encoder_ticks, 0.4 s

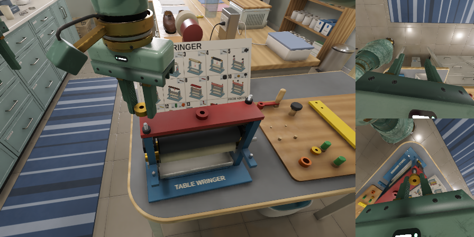R joints 130 -5 -93 83 -96 108 -116, 402 101 290, 1 0 -100, 21 98 0, 26. L joints 140 64 -117 83 -120 127 -116, 496 464 286, 0 1 -100, 100 5 0, 54. Torso joints 263. Base. Head 7 45. Camera 178 10 500, 70 8 -71, 12 -99 0
3525,1991,994,2987,960,3276,732,26,3644,2779,716,2988,679,3490,725,54,263,0,0,2048,2124,2564

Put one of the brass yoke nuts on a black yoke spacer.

3498,1995,984,3011,949,3248,760,16,3644,2779,716,2988,679,3490,725,54,263,0,0,2048,2125,2564
